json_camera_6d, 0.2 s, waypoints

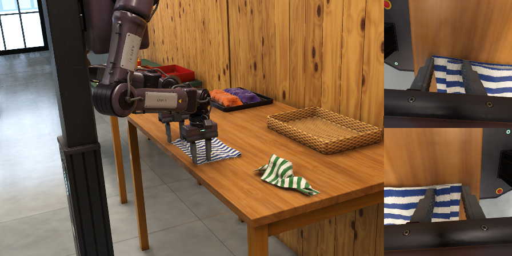R 32 103 1556, 6 95 30, -92 17 -36, 40. L -62 39 1776, 7 95 30, 92 -18 35, 41. Base. Camera 588, -6 -95 -30
{"right": {"position": [0.032, 0.103, 1.556], "rotation": [0.391, 0.257, -0.884, -0.918, 0.174, -0.355], "gripper": 0.040}, "left": {"position": [-0.062, 0.039, 1.776], "rotation": [-0.387, -0.254, 0.887, 0.920, -0.176, 0.351], "gripper": 0.041}, "base": [0.000, 0.000, 0.000]}

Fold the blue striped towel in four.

{"right": {"position": [0.031, 0.101, 1.555], "rotation": [0.391, 0.258, -0.884, -0.918, 0.174, -0.355], "gripper": 0.040}, "left": {"position": [-0.064, 0.037, 1.775], "rotation": [-0.387, -0.254, 0.887, 0.920, -0.175, 0.351], "gripper": 0.041}, "base": [0.000, 0.000, 0.000]}
